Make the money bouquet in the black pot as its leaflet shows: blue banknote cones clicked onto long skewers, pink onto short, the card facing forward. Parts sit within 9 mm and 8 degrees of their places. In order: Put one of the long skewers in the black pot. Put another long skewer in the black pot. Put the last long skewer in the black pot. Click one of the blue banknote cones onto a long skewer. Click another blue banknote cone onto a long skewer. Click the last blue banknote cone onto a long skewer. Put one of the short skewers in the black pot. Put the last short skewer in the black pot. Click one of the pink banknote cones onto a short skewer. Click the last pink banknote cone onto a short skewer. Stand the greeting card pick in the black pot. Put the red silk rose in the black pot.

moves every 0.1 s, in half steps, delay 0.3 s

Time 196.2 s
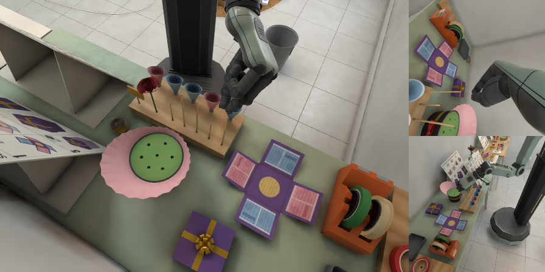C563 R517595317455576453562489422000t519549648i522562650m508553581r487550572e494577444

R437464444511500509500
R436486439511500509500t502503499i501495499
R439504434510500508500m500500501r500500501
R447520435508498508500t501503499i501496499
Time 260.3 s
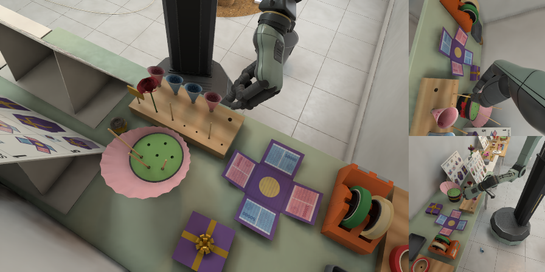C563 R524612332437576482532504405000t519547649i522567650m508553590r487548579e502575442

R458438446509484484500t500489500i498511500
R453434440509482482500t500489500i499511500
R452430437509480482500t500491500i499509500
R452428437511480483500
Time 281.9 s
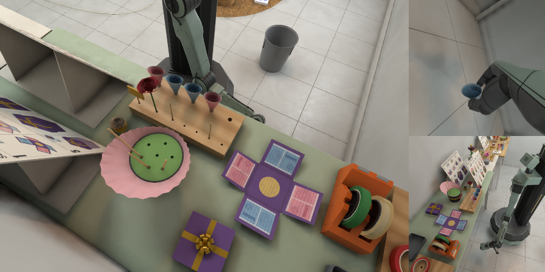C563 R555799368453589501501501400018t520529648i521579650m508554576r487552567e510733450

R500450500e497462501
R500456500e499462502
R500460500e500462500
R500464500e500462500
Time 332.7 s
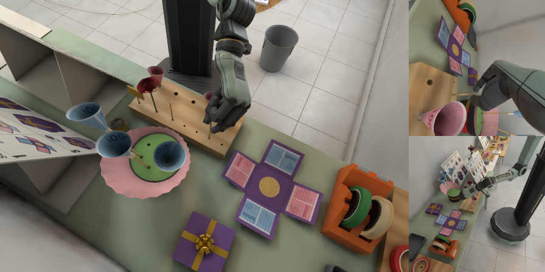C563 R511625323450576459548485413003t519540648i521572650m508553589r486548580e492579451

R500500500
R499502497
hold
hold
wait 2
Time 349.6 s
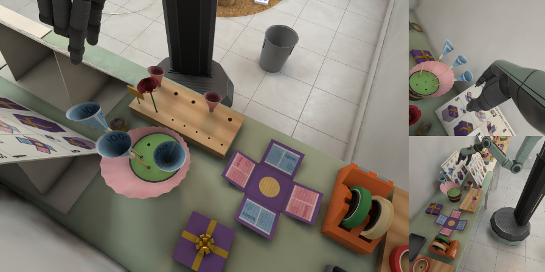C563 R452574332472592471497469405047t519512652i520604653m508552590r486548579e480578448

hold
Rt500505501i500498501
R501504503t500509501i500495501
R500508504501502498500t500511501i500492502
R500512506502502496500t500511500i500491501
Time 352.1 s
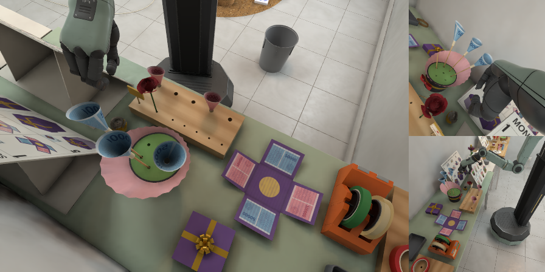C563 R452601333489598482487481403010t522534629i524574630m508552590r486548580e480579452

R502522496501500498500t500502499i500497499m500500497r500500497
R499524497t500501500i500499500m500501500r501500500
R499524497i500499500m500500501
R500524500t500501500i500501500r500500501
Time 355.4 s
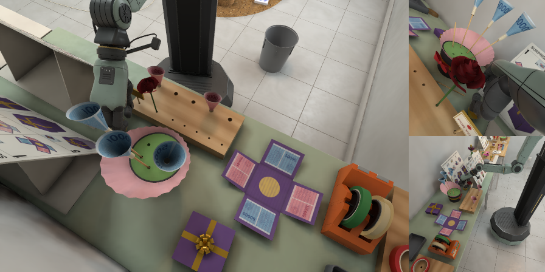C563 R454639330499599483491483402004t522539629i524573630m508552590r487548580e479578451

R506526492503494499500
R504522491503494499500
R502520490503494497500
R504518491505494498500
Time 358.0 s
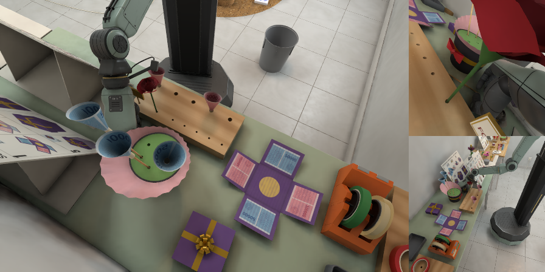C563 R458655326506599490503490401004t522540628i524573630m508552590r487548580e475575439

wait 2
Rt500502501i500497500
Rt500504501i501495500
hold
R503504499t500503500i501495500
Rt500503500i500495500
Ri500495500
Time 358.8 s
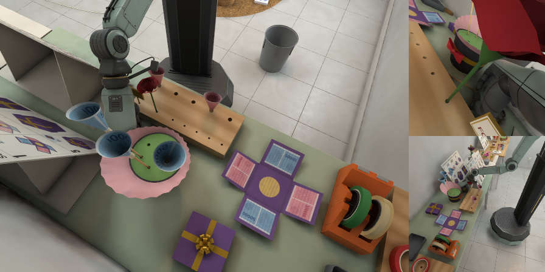C563 R458655326506599490502490401000t522542628i524570631m508552590r487548580e475575439

R500502500t500503501
Rt500503501i500499500
R500504500t500500499i500498499m500500499
Rt501501498i501496497m500500497r500500497
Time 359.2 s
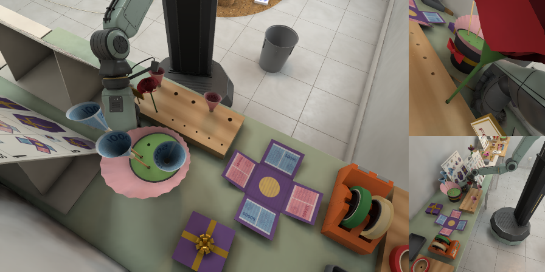C563 R458655325506599490502490401000t522546628i525564631m508552589r487548580e475575439

Ri501496498m500500496r500500496
Rt500502499m500500496
Rm500500496r500500497
Rm500500496r500500497
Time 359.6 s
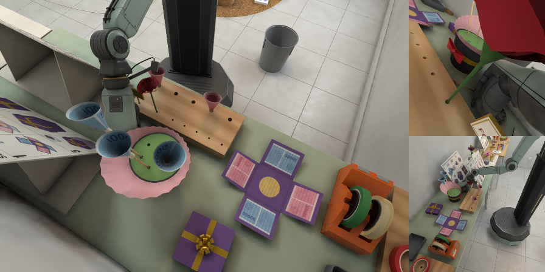C563 R458655325506599490503490401000t522546628i525563630m508552588r487549579e475575439

hold
Rm500500496r500501497
hold
hold
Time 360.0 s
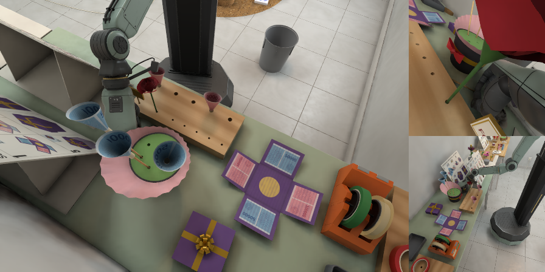C563 R458655325506599490503490401000t522546628i525563630m508552583r487549574e475575438

R497496501m500501498r500501498
R495490502
R492484503499502502500
R491484505498504504500
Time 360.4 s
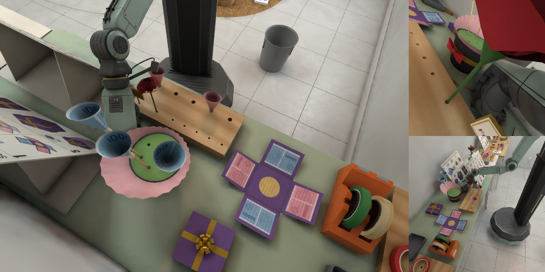C563 R458655325506599490503490401000t522546628i525563630m508552579r487550571e475575438

R495490502
R498496499
hold
hold
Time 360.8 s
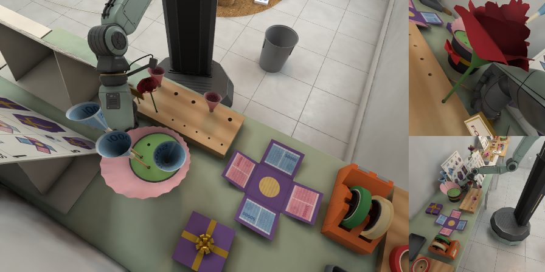C563 R456652326505599489501489401000t522546628i525563630m508553578r487550570e475576440

R499494502497504501500
R498486506497506501500
R497484507497508501500
R498486506497508503500
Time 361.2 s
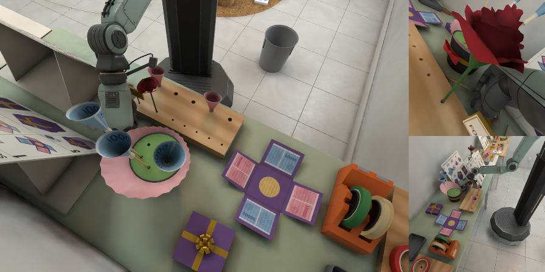C563 R456652326504599489501489401000t522546628i525563630m508553578r487550570e475576441

R498486506497508503500
R496484505497508503500
R495480507497506501500
R496474509497504501500
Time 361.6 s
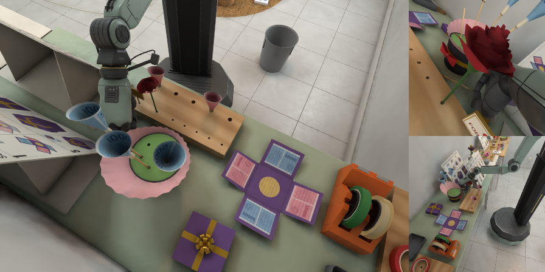C563 R455649327502599487496487401000t522546628i525563630m508553578r487550570e477577444

R496470509497504501500
R496470509499504502500
R497466507498504504500
R497464507500504504500
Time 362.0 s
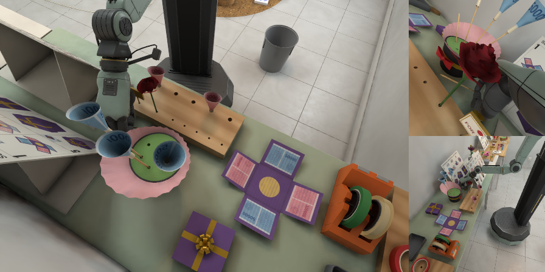C563 R454644328500599484491484402000t522546628i525563630m508553578r487550570e478578448

R498462506500504504500
R498458504500504504500
R499456502500504504500
R499456502500502504500
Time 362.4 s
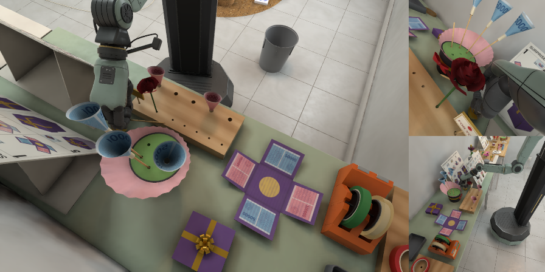C563 R453636330498599483488483402000t522546628i525563630m508553578r487550570e479579452

R499456502500502504500
R499456502
R500460500
R500466500
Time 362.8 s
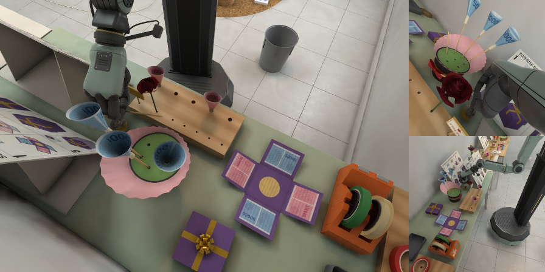C563 R453627331494598483486482403000t522546628i525563630m508553578r487550570e480579453

R500480500
hold
hold
hold
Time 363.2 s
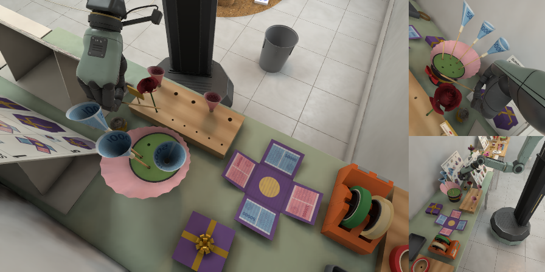C563 R453618331492598483486482403000t522546628i525563630m508553578r487550570e480579453

R510482496502494501500
R523462492502484501500
R532448490502476501500
R539444488504472502500
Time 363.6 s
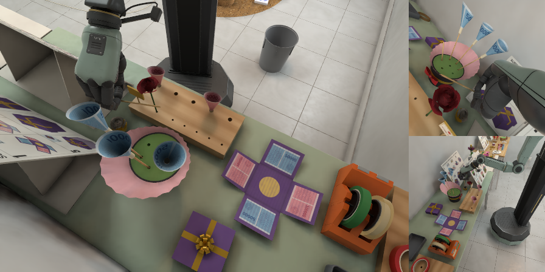C563 R453617331493598484486483402000t522546628i525563630m508553578r487550570e480579453

R544446488504468500500
R547452487505464498500
R546462489504464500500
R544472492504464500500
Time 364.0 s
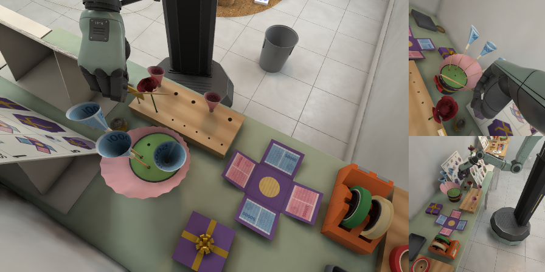C563 R461605329494599484505484401000t522546628i525563630m508553578r487550570e479578448

R544484494504464500500
R543496496504464500500
R542510498505464498500
R541522500505464498500
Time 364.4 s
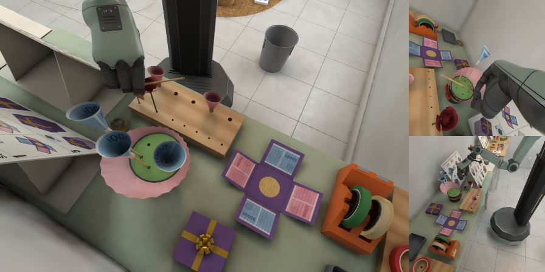C563 R471598327498599486532488406000t522546628i525563630m508553578r487550570e478576441

R539534499504464500500
R538544503504464500500t501503499
R537548504504464500500
R534552506504466500500
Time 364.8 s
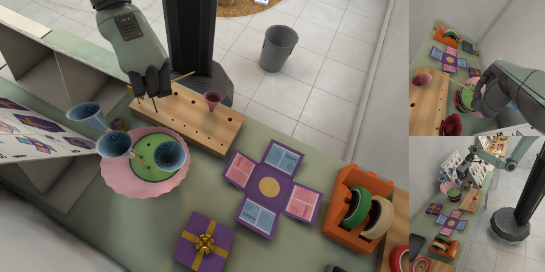C563 R480601327501599489556491418000t522546628i525563630m508553578r487550570e477574435

R533552505503466499500
R530548506503464499500
R526544506504464500500
R524542505504466500500
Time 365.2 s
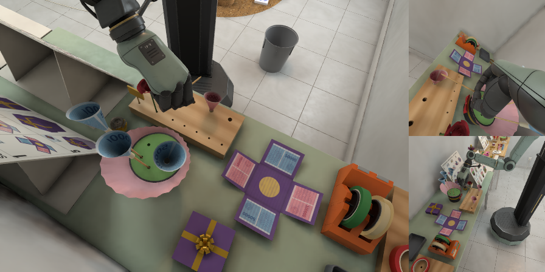C563 R488612328503600493576494436000t523546628i525563631m508553578r487550570e477572431

R519538506504466500500
R517534507504464500500
R512530507504464500500
R508524506504466502500
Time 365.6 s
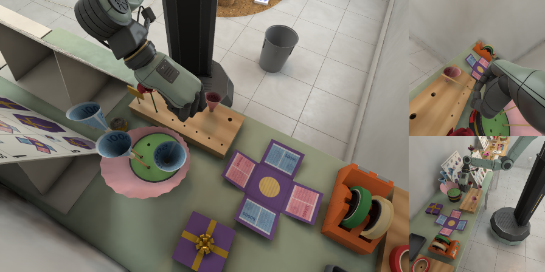C563 R494622329504600497591495459000t523546628i525563631m508553578r487550570e477570424

R504518506504468502500
R502514505503472499500
R500518504503480499500
R500522504502486501500
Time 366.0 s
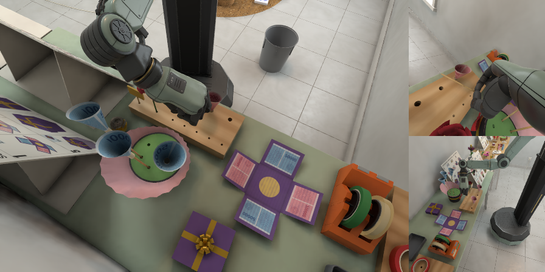C563 R497629331504600501599496485000t523546628i525563631m508553578r487550570e476565415

R499526502502490501500
R499530502
R500532500
R499534502
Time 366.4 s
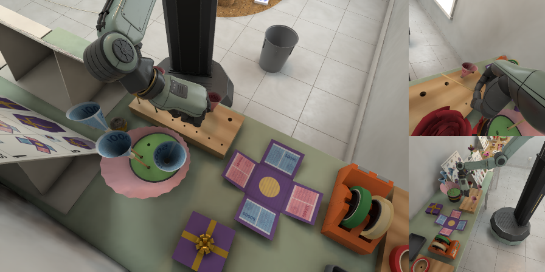C563 R497633332504600504600496500000t523546628i525563631m508553578r487550570e476560409

R500532500
R500530500
R500518500
hold
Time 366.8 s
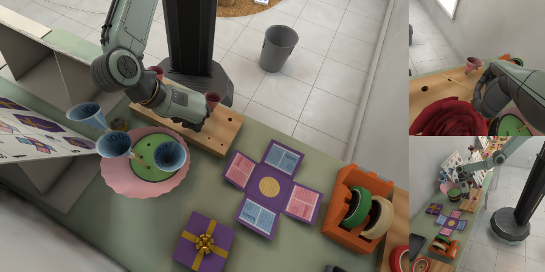C563 R497641332504600504600496501000t523546628i525563631m508553578r487550570e476557405

hold
hold
R500504500
R501508498
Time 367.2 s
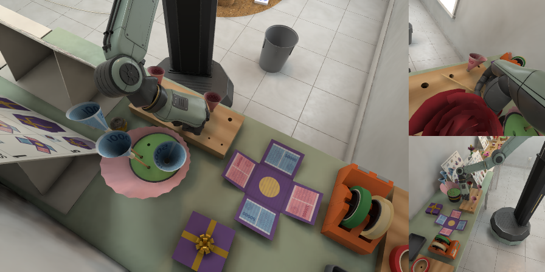C563 R497644332504600504600496500000t523546628i525563631m508553578r487550570e475556403

R501508498
R501506498
hold
hold
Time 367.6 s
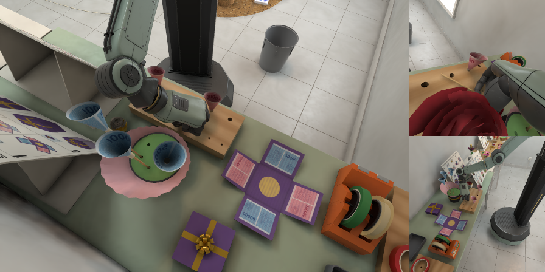C563 R497645332504600504600496500000t523546628i525563631m508553578r487550570e475555403

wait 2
R500502500
R500504500
R500504500
hold
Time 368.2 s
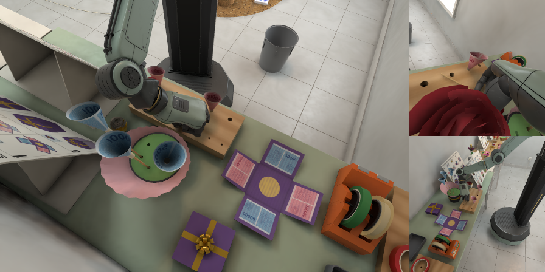C563 R497645332504600504600496500000t523546628i525563631m508553578r487550570e475554402

hold
Rt500502499i500499499
Rt500500501i500499500
Rt500499500i500501500
hold
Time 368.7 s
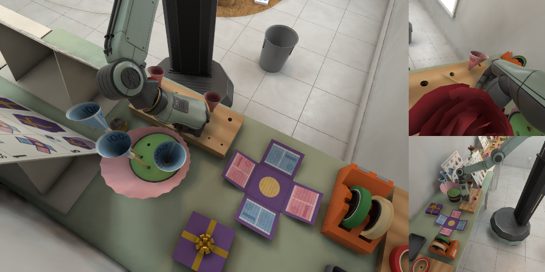C563 R497646332504600504600496500000t523546628i525563630m508553578r487550570e475554401

Rt500498500i500502500
Rt500498500i500502500
Rt500494500i499507500m500500501r500500501
Rt500491501i498511501m500499506r500499505
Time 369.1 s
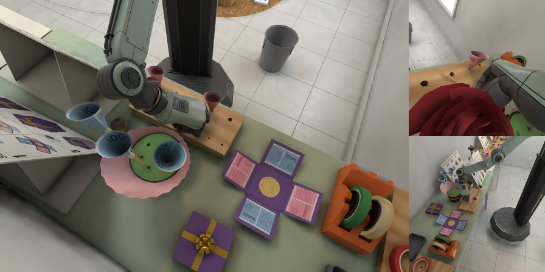C563 R497646332504600504600496500000t523545628i525563630m508553578r487550570e475554401

R500502500500498500500t500491501m500500507r500499506
Rt500493501i499505501m500500507r500499506
Rt500498501i500501500m500500507r500499506
Ri500499500
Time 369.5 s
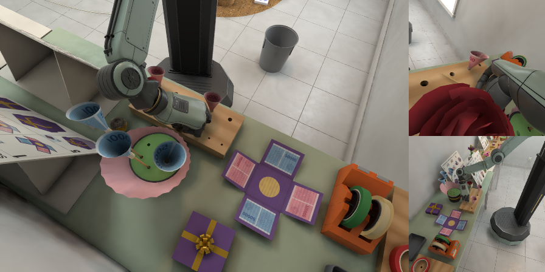C563 R497646332504600504600496500002t523540628i525570630m508553580r487550571e475554401

Rt500502500i500497499m500500501r500499500
Rt500503499i501496498m500500496r500500496
R502502501i501496499
Rt500502500m500500496r500500496
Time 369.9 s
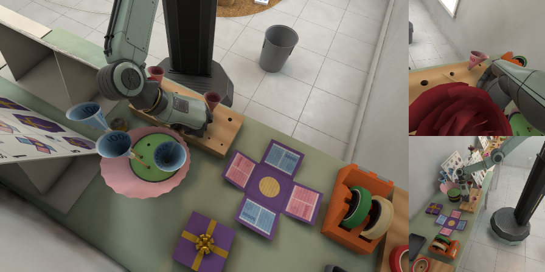C563 R497646332503600504600496501008t523536628i524574630m508552589r487548579e475553401

Rt500502500i500499500m500500496r500500497
Rt500502500m500500496r500500497
Rt499501501i499503501m500500506r500500506
R500496500t499500502
